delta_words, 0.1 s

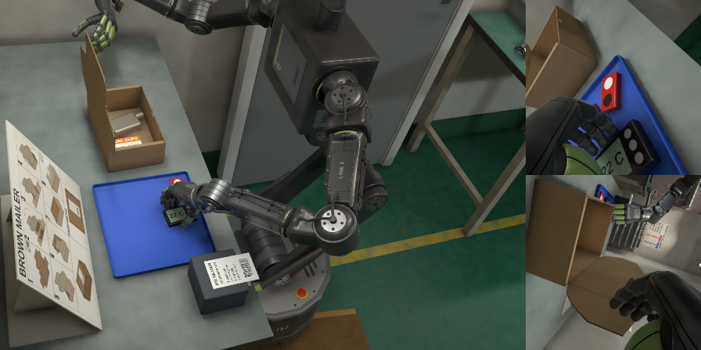R -289 1128 1441, -59 42 -69, 76 0 -65, 69, tips 15 5 124, 21 89 126, 4 88 125, -12 89 122, -28 91 109. L 26 1293 1000, -25 96 -9, 40 1 -92, 51, tips 15 -15 125, 21 -85 125, 4 -78 126, -12 -76 122, -28 -78 109. Base. Camera 2112, 14 73 66, 98 -19 0

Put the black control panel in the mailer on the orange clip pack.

R right 0 tipaway 0 close 1t500500500i500500500m500500500r500500500l500499500 L right 1 down 3 near 2 tipaway 0 close 16t500487498i500509500m500510498r500502500l500503500 B500500500
